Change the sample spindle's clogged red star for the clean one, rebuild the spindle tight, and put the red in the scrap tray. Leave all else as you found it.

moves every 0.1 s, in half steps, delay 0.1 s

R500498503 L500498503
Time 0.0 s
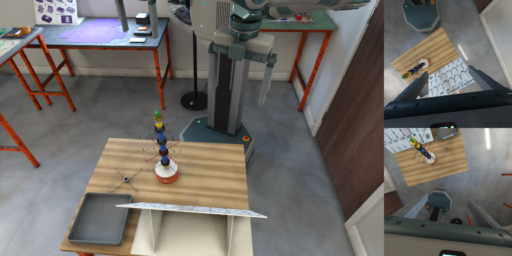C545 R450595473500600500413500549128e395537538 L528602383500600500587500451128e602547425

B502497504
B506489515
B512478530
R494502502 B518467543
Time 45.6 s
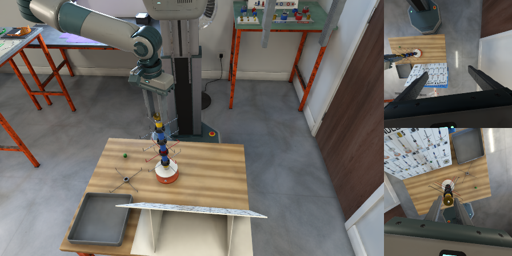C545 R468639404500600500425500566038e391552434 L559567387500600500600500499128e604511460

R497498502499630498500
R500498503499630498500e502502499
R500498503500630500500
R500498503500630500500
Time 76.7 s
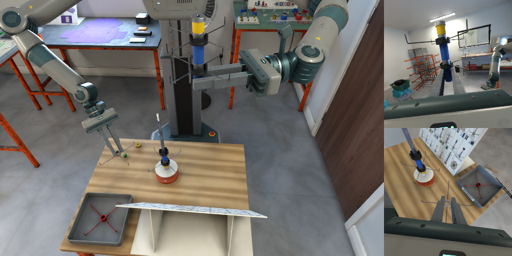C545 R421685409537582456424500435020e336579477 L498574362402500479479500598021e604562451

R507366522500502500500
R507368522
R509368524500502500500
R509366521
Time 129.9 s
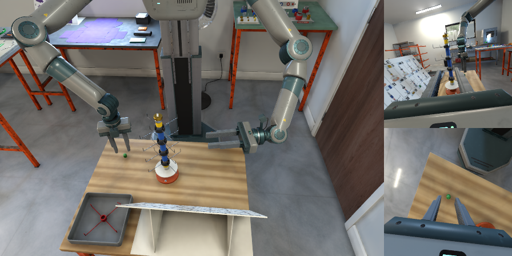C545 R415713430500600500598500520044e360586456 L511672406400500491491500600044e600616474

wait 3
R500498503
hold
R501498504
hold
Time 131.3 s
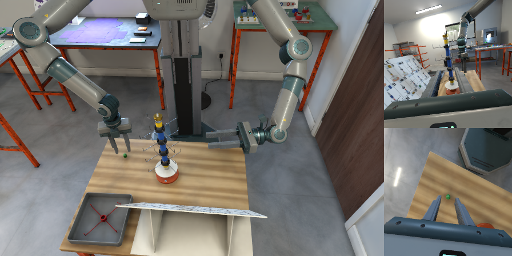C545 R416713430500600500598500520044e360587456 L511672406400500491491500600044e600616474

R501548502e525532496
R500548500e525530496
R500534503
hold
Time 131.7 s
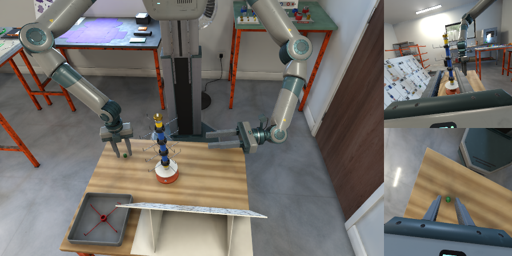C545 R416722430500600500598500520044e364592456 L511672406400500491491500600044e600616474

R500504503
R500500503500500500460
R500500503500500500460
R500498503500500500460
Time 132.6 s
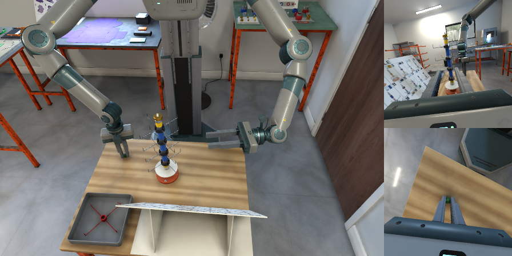C545 R416721430500600500598500520015e363592456 L511672406400500491491500600044e600616474

R500410500500494500500
R501386502500490500500e468426495
R500370503500484500500e467410493
R500364503500480500500
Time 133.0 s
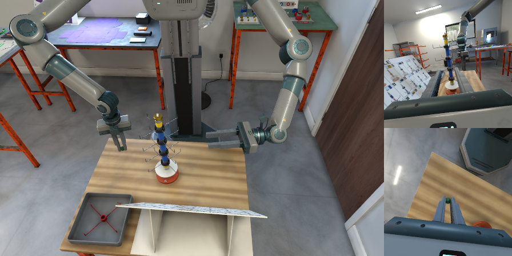C545 R416704430500600499597500525015e357580456 L511672406400500491491500600044e600616474

R500364503503476500500
R500364503503476500500e471406502
R500364503503476500500
R498364504501476502500
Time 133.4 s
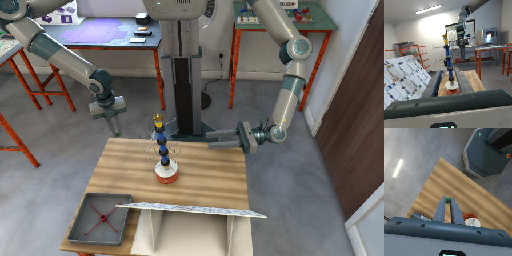C545 R416677430500600499592500540015e351564457 L511672406400500491491500600044e600616474

R500362503501476502500
R500362503501476502500e481414515
R503362500503476500500e486412514
R510364497503474500500e495416509
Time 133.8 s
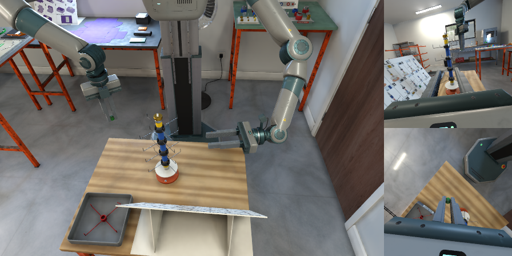C545 R416657430500600499586500551015e347549460 L511672406400500491491500600044e600616474

R525368490503472500500e506422501
R541376480500472500500e527426486
R563390470500470500500e546438468
R583408459500470500500e567448452
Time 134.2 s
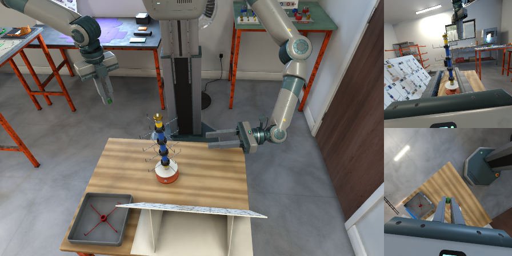C545 R424633426500600500575500567015e350536459 L511672407400500491491500600044e600616474

R599432451500470500500e588464437
R610452443500472500500e600476430
R616472440500474500500e607490429
R619484441500474500500e614500432
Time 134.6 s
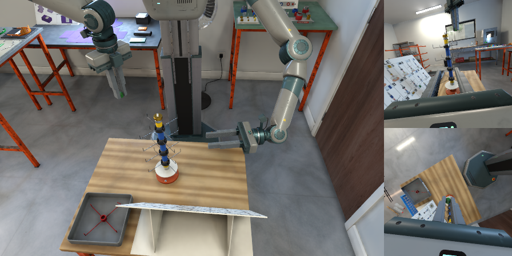C545 R443625416500600501562500578015e366530448 L511672406400500491491500600044e600616474

R619490441499476498500e617506438
R616492443499478498500
R599500451497480500500
R580510462497484500500
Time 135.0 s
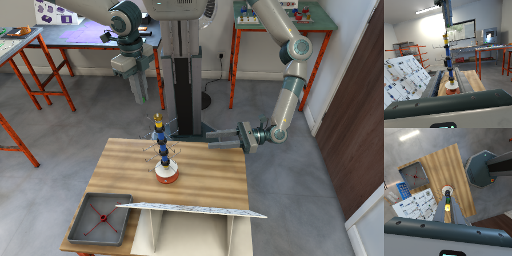C545 R460625408500600501553499585015e385531438 L511672406400500491491500600044e600616474

R551526474497490500500
R529538485499494498500
R511532494
hold
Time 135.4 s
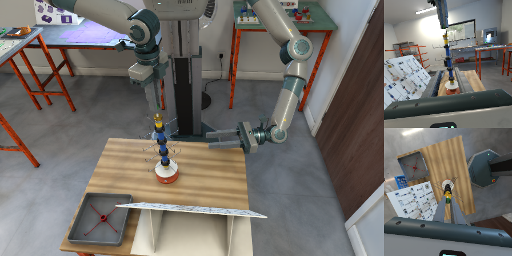C545 R468630404500600500548500588015e393536435 L511672406400500491491500600044e600616474

hold
hold
hold
R498508501
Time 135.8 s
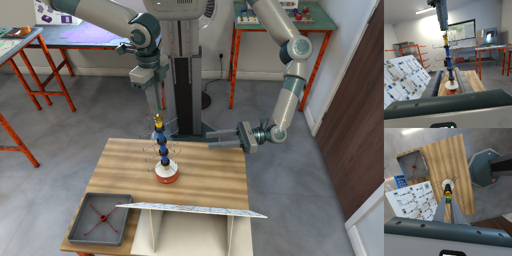C545 R468631404500600500548500588015e393536435 L511672407400500491491500600044e600616474

R498516501
R497524502
R498524504
R498526504
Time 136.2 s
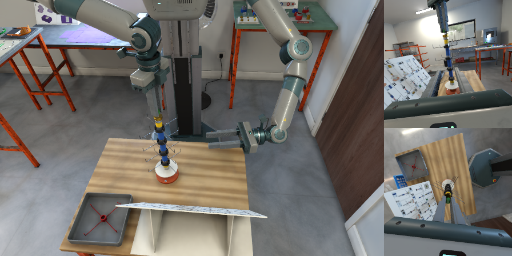C545 R468633404500600500548500588015e393538435 L511672407400500491491500600044e600616474

R498530504
R498524501
hold
hold
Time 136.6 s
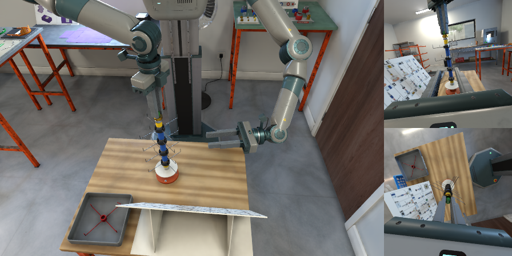C545 R468635404500600500548500587015e394539435 L511672407400500491491500600044e600616474

hold
R497510502
R497504502
R497496502
R500490503
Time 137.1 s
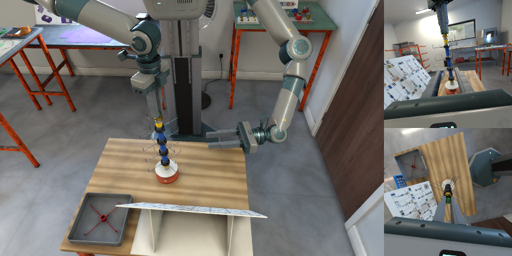C545 R468635404500600500548500588015e393539435 L511672406400500491491500600044e600616474

hold
hold
R500490503
hold
hold
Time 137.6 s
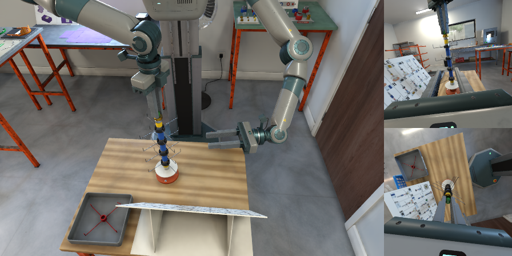C545 R468635404500600500548500588015e394539435 L511672406400500491491500600044e600616474

R498498504
hold
hold
hold
R500498503500500500500
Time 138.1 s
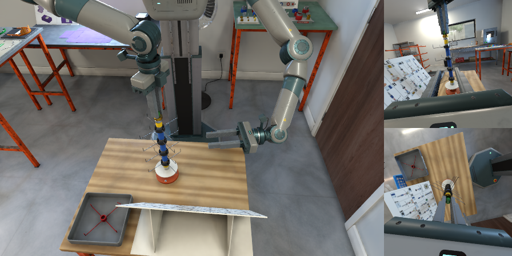C545 R468635404500600500548500588015e393539435 L511672406400500491491500600044e600616474

hold
hold
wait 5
R500498503500500500530
hold
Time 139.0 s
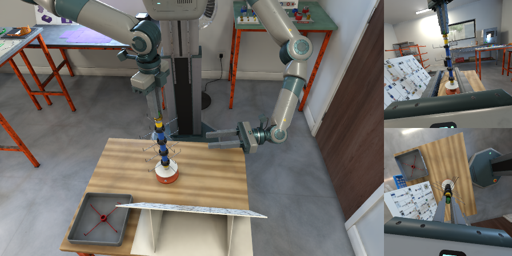C545 R468635404500600500548500588039e393539435 L511672406400500491491500600044e600616474

hold
hold
R497496502
R497472502
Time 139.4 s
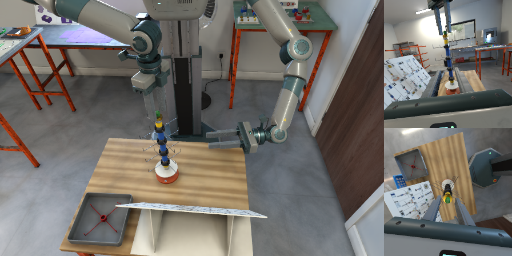C545 R468635404500600500548500588045e394539435 L511672406400500491491500600044e600616474

R497440502
R497404502
R497384502
R497386502
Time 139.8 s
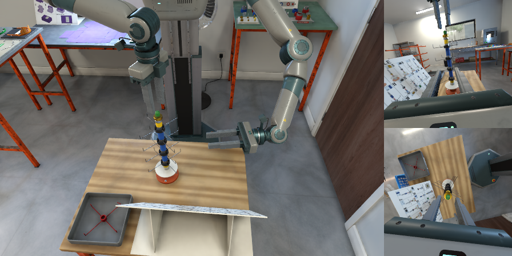C545 R468619404500600500548500588045e392532436 L511672406400500491491500600044e600616474

R497404502
R498438501
R500468503
hold
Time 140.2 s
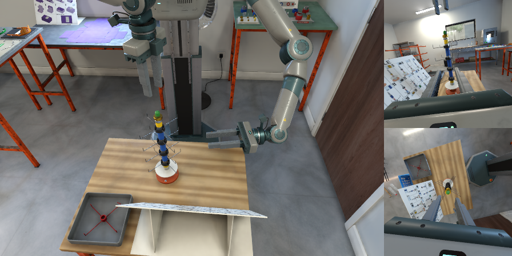C545 R468609404500600500548500588045e391525438 L511672407400500491491500600044e600616474

hold
hold
hold
hold
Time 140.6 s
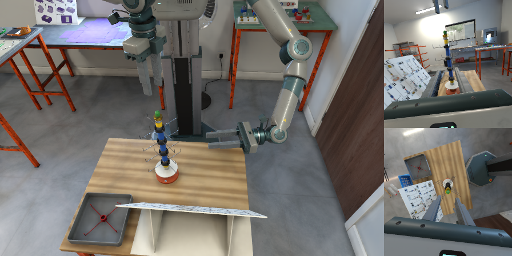C545 R468609404500600500548500588045e391525438 L511672406400500491491500600044e600616474

R497500502
hold
hold
R497498502
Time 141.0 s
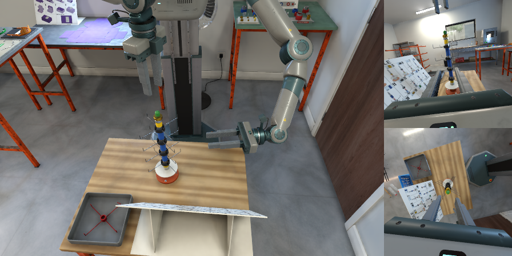C545 R468609404500600500548500588045e391525438 L511672406400500491491500600044e600616474

hold
hold
hold
hold
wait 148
done
